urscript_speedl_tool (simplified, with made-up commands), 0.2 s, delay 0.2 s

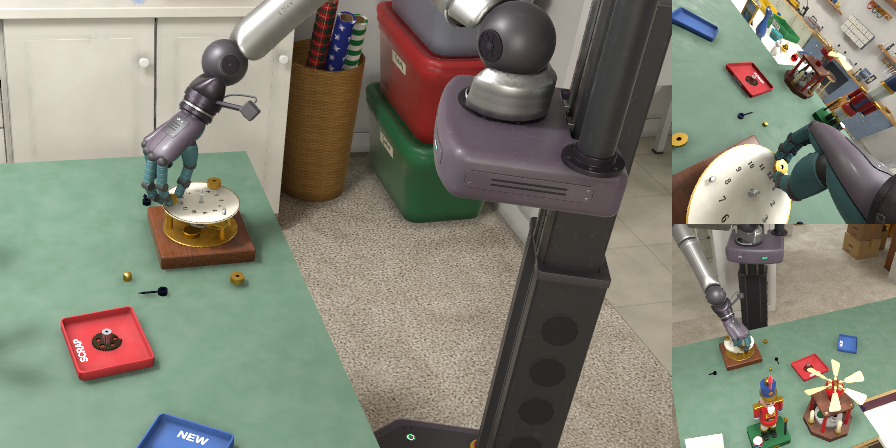R -182 878 1425, 0 100 -1, -71 0 -70, 15, tips 13 31 124, 24 59 125, 7 64 127, -11 43 55, -22 42 51. Base. Camera 977, 6 54 84, 99 -11 0

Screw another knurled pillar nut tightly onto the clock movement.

speedl(in_tool([0.000, 0.000, 0.000, 0.00, 0.00, 0.00]), a=5)
rq_move(170)
set_thumb([0.010, -0.011, 0.004])
set_index([-0.003, 0.044, 0.000])
set_middle([-0.003, 0.011, -0.005])
set_ring([0.001, -0.006, 0.021])
set_little([0.003, -0.015, 0.025])
set_base([0.000, 0.000, 0.00])
